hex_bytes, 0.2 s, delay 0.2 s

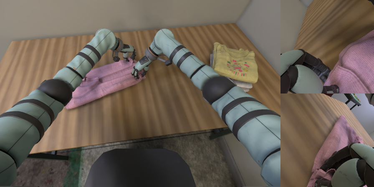R 0 515 393, -5 100 -2, -93 -6 -37, 14, tips 13 27 103, 18 53 105, 4 54 105. L -58 516 509, -1 100 6, -83 3 -56, 12, tips 13 -29 104, 17 -54 106, 4 -54 105. Base. Head 0 52. Camera 530, 0 87 49, 100 0 0

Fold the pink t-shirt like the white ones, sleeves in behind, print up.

8068197FE800800800FFF8148C37AD7F27827D18007B37E28018157F5800800800FFF8057947D480384D7EE8008257F6800800800800800
